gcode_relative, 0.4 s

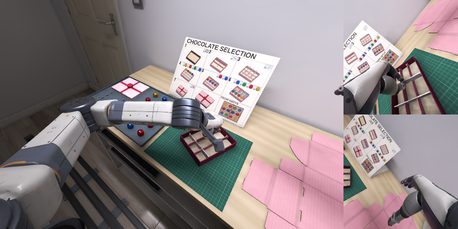R 476 -319 272, 0 0 -100, 100 0 0, 96, tips 15 -12 123, 21 106 124, 4 106 125, -13 107 122, -28 104 102. L 482 -27 51, 14 -2 -99, -76 64 -12, 0, tips 15 -40 124, 16 -53 126, 7 -44 69, -10 -41 61, -22 -39 56. Base. Head 15 44. Camera 129 22 483, 69 19 -70, 26 -96 0

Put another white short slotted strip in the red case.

T2 G91 G1 X0.9 Y1.1 Z-10.3 A-2.6 B2.8 C-0.1 S0.0
